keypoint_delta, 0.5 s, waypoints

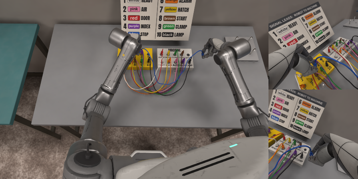R 378 866 582, -25 97 -1, 3 2 100, 1, tips 17 38 134, 17 62 136, 7 49 68, -11 47 60. L 22 869 605, 21 97 -13, -28 -6 -96, 1, tips 16 -38 135, 17 -61 136, 7 -49 67, -11 -47 60. Base. Camera 1040, 0 92 40, 100 0 0

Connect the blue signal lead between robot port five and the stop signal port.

R503543582426467509425466500t503529488i505473488m500500500r500499500 L521553592574469490574466481t504469487i506531485m500500500r500500500 B500500500
